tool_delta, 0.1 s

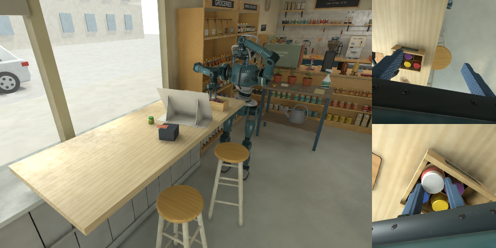R 244 628 1891, 1 100 -1, 98 0 21, 40. L 479 346 1941, 0 100 0, 83 0 -56, 110. Base. Camera 1739, -1 43 90, 100 1 0

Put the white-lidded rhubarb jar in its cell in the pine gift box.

R500500519500500500490 L500500500 B500500500
